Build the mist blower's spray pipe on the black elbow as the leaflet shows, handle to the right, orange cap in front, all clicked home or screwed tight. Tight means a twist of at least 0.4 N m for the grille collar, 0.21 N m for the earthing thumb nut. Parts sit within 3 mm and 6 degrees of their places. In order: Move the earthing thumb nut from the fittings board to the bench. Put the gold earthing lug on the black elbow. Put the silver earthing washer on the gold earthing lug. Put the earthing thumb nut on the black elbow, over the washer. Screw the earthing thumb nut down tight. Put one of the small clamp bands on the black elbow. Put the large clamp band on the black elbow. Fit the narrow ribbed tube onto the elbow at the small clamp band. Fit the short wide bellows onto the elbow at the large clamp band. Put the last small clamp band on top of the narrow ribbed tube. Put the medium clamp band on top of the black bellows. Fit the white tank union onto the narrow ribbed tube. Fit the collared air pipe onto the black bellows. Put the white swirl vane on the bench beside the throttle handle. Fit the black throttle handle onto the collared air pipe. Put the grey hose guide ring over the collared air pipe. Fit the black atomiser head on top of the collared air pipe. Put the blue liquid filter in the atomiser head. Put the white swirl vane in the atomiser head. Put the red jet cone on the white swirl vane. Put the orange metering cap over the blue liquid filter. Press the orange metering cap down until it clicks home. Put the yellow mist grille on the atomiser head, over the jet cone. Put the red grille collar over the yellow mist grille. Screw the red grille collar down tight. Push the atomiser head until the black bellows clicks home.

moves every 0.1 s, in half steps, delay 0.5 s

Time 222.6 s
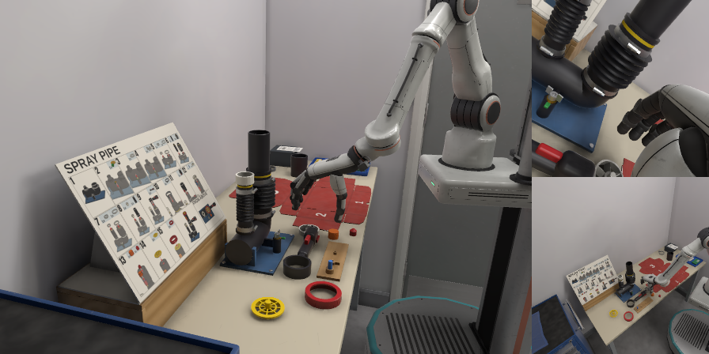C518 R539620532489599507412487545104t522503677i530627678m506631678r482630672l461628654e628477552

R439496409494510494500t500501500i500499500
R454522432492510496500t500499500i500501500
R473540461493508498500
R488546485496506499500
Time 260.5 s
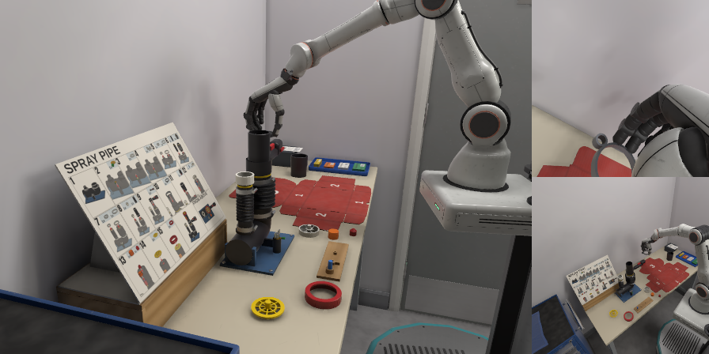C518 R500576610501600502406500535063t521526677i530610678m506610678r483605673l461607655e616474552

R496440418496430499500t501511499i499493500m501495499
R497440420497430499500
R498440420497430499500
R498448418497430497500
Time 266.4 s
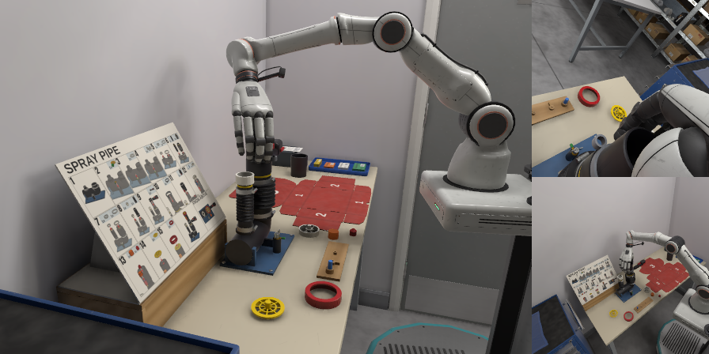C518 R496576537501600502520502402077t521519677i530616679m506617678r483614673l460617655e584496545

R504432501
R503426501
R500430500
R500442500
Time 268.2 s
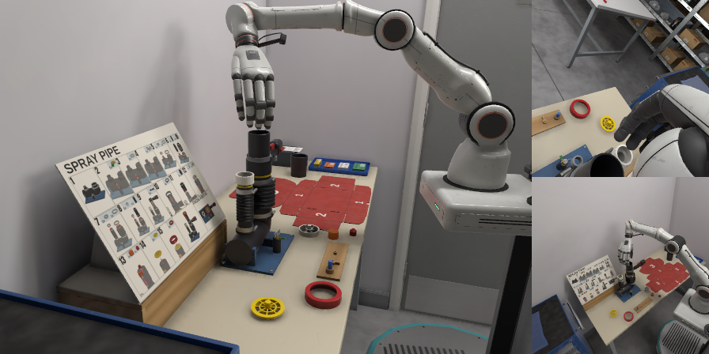C518 R496552537501600502519502402081t521515677i530618679m506617678r483616672l460620655e585495545

Rm500501500r500500497l501500497
Rr500500497l501500497
R503498501t500507501i500499500m500497500r500501494l500501496
R505488513500506500500t500512501i500494500m500491500
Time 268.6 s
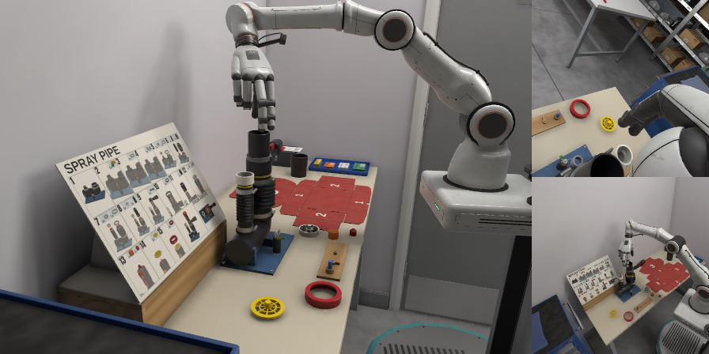C518 R496552537501600502519502402136t521486676i533645678m509646678r486557610l470554609e585495545

R508476529500512500500t500516501i500491500m500487500
R517472558500520500500t500513500i501493499m500487500
R525478587500530500500t500513500i501491499m500487500
R529478609498538501500t500507500i500490499m500487500
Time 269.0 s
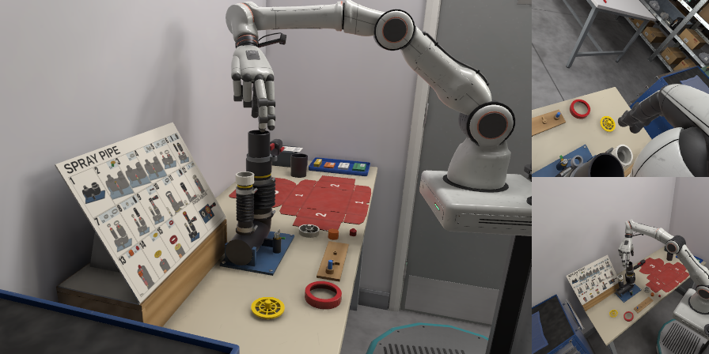C518 R496552537501600502519502402136t521485675i533646678m509649678r486556598l470554588e585495545

R531478619498544501500t500507500i500489500m500489500
R531486621500544500500i500494500m500495500
R532496618501544502500t500502500i500498500m500499500
R532508618503544501500t500514500i499493500m500494500r500500498l500501498
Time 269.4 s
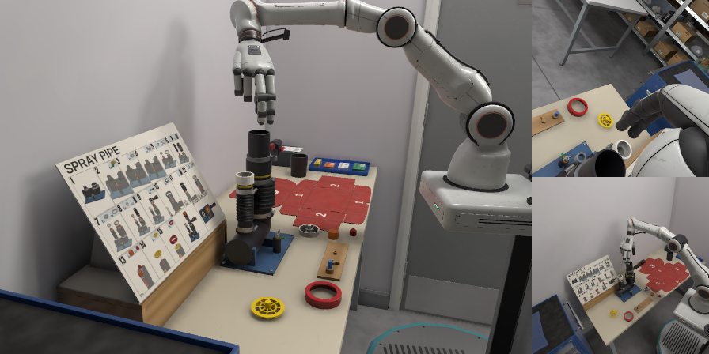C518 R498549543501600502511502401113t521502677i533636678m509636678r486557594l470555585e588492548

R532516616503544501500t500501500i500499500m500499500r501500500l501500500
R530530612503544501500i500499500r500500501
R530538612503542501500m500502500r500500501l500500501
R530542612503542501500
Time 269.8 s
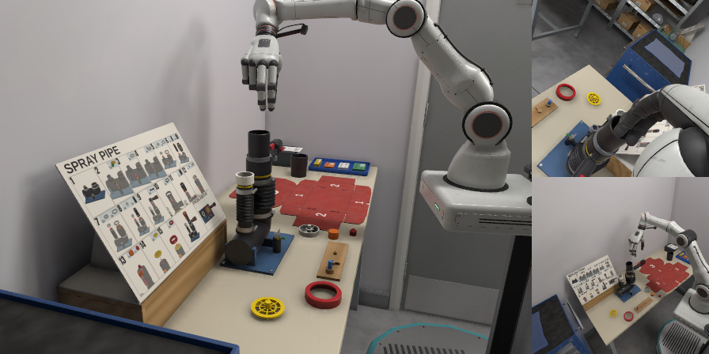C518 R504545568502600500479501402090t521511676i534623678m509622678r486557594l470555585e598486556

R530544612503544501500
R529544609503544501500
R529544609503542501500
R530546612503542501500
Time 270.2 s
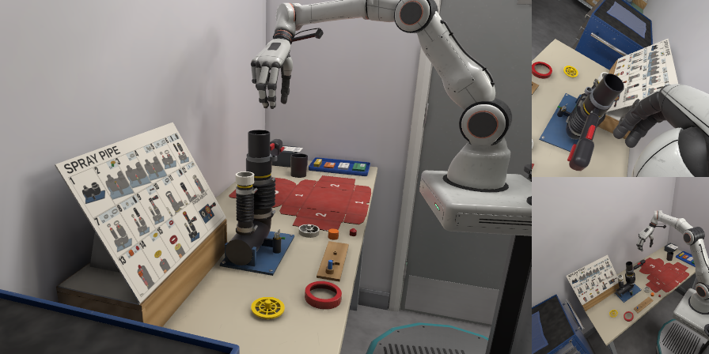C518 R511549593502600500448501415084t521515677i533621678m509620678r486557594l470555584e606483563

R529546609503542501500
R530546612505544502500
R530544611505544502500
R530544611503544501500
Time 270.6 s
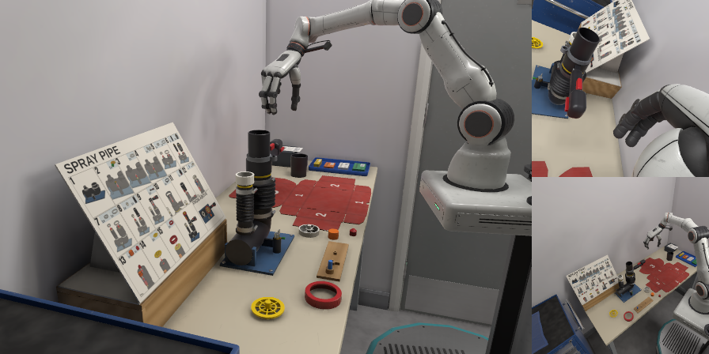C518 R517558618502600499423501437086t521513676i533621678m509621678r486557594l469556585e611484571

R528546611503544501500
R528546611504544501500
R527544609504544501500
R527544609506542500500
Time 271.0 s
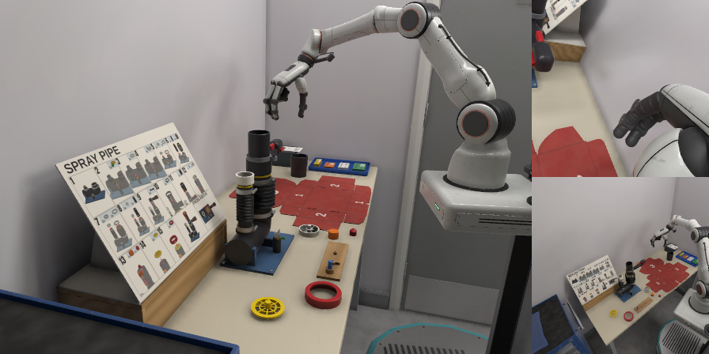C518 R524569643501600498406501465086t521513676i533621678m509621678r486557594l469556585e614488579

R526544607506542500500
R526540601505540502500
R522536590505536502500
R514536561504524501500
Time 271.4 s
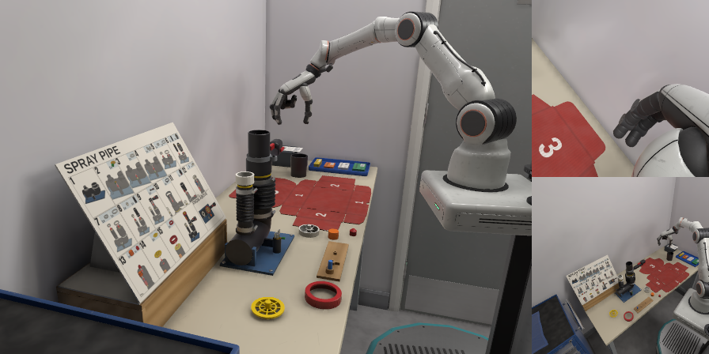C518 R530579667501600497400501498086t521513676i533621678m509621678r486557594l469556585e615494588

R507536530504512501500
R501524508
R499508498
R499500496
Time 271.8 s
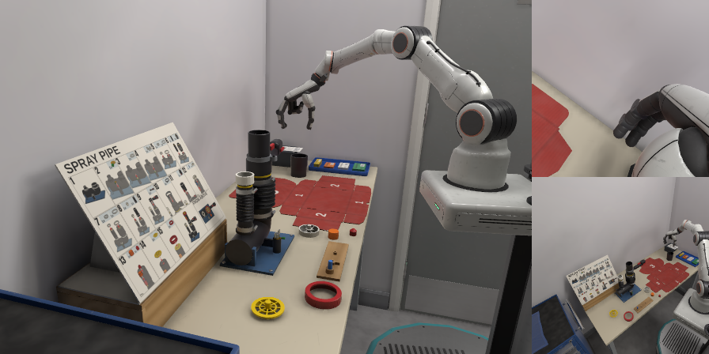C518 R537588691500600498405501530086t521513676i533621678m509621678r486557594l469556585e616504597

R499498498502500499500
hold
hold
hold
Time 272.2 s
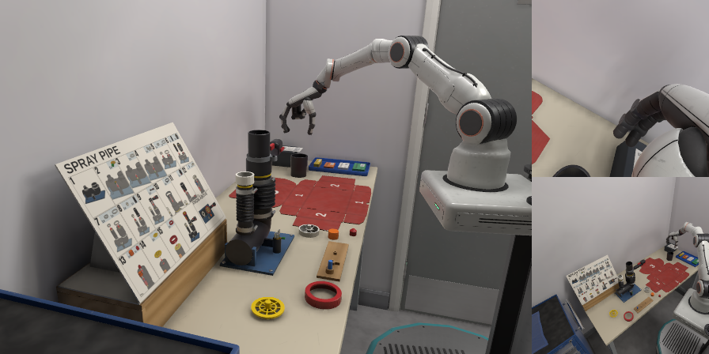C518 R539596701499600499409500542086t521513676i533621678m509621678r486557594l469556585e616510601

hold
R501496496
R500496494
hold
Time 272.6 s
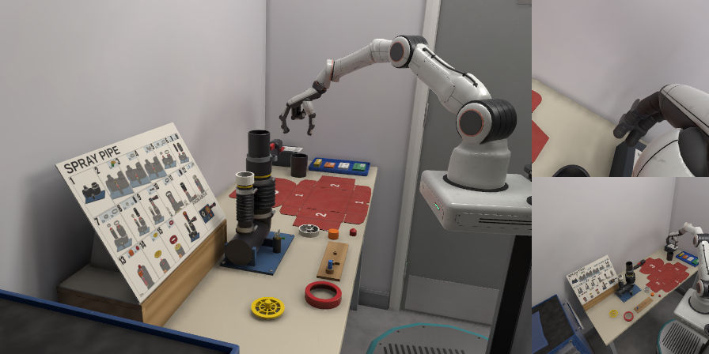C518 R539596701500600500409500542086t521513676i533621678m509621678r486557594l469556585e616510601

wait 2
R504516492500486500500
R508536486500472500500
R510560481500460500500
R511570477500450500500
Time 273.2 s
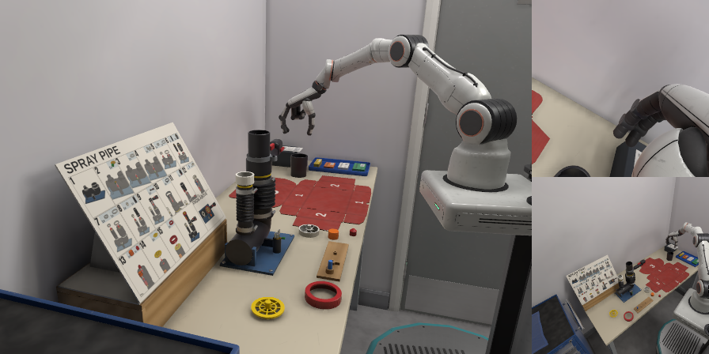C518 R538596700500600500409500541086t521513676i533621678m509621678r486557594l469556585e615509600

R510574479498454501500
R509566484499464503500
R507556489499478503500
R504548492500490500500
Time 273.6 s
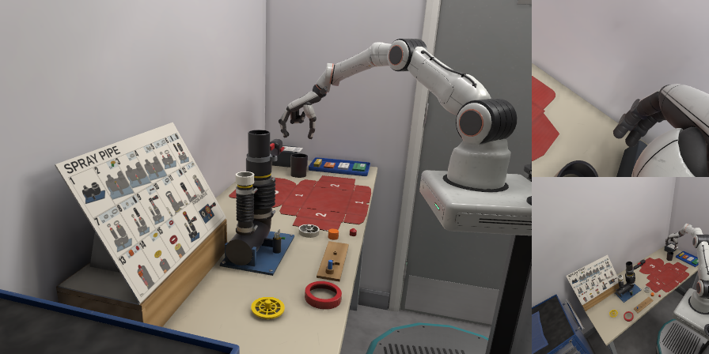C518 R539601698500600500404500528086t521513676i533621678m509621678r486557594l469556585e615512602

R502542495
R501538497
R501522497
hold
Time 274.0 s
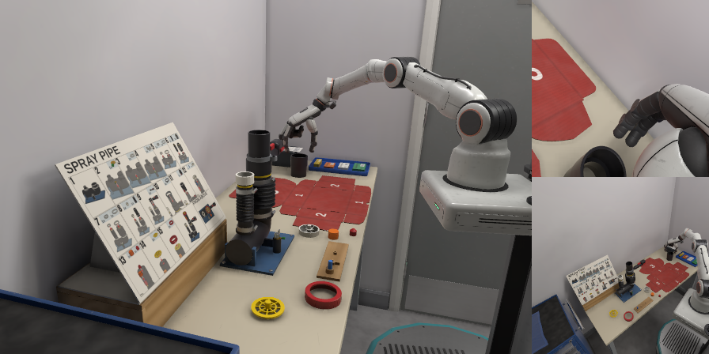C518 R541617695500600500400500497086t521513676i533621678m509621678r486557594l469556585e615527609

hold
hold
hold
Rt500506500i500495500m500495500
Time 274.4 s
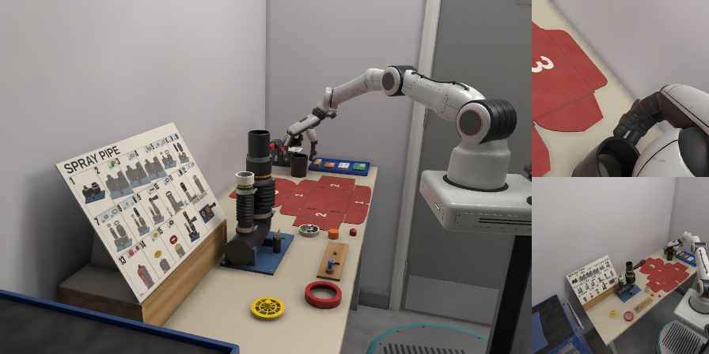C518 R541626694500600500400500495086t521513676i533621678m509621678r486557594l469556585e614534610

hold
Ri500495500m500495500
Rt500504500i500495500m500495500
Rt500504500i500495500m500495500
Rt500504500i500495500m500495500
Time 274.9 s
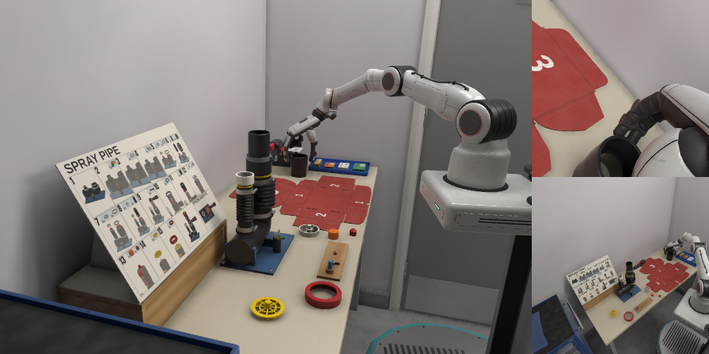C518 R541626694500600500400500495086t521513676i533620678m509620678r486557594l469556585e614534610

Rt499500500i500499500m501500500
Rt501516498i499493499m500493498r500500498l501500498
Rt502534494i499485498m500485496r500500496l501500496
Rt504545489i498478496m499479494r500500496
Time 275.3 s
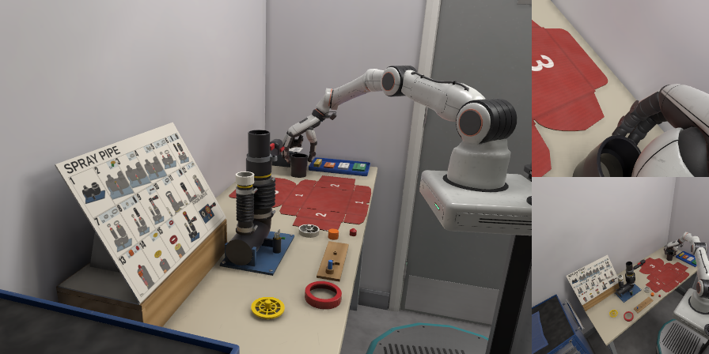C518 R541626694500600500400500495073t522519677i533613678m509613678r486557594l469556585e614534610

Rr500500496l501501496
Rt504545489i498476496m499477494r500500496l501501496
R502488499r500500496
R502472499r500501496l500501497
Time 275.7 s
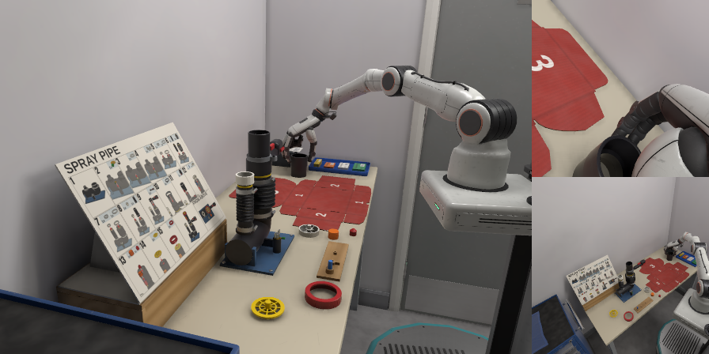C518 R541626694500600500400500495069t521521676i533611678m509612677r486557593l470556584e614534610

R501460497r500501496l500501497
R501458497
R501468497r499501497l500501497
R501484497
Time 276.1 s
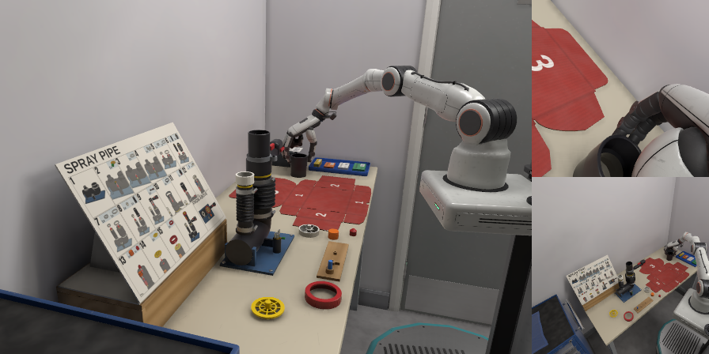C518 R541626694500600500400500495067t522522677i534611678m508610677r486557587l470557578e614534610

Rt503546488r499502498l500501498
hold
hold
R499478485500504500500r500502498
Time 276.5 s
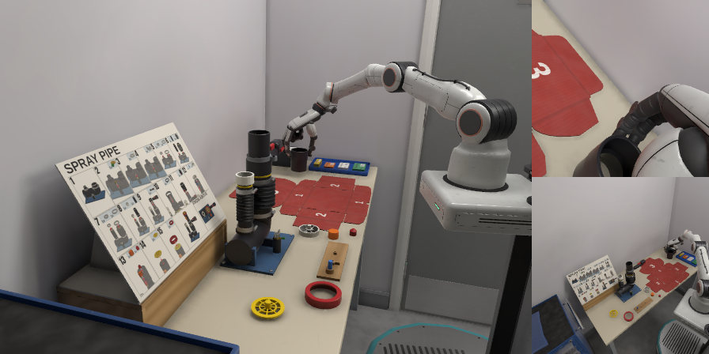C518 R541619695500600500400500495067t522522677i534611678m508610677r486558583l470558575e614530610

R494460472500508500500
R488446455500516500500
R487450441500520500500
R485444431500524500500
R482440421500526500500
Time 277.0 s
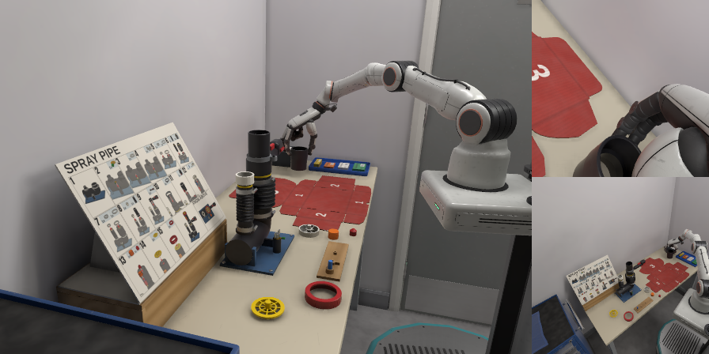C518 R541618694500600500400500495067t521522677i534611678m508610677r486559581l469559573e615530609

R479434414500530500500
R476428405499532498500
R475424403499532498500
R475426403499532498500
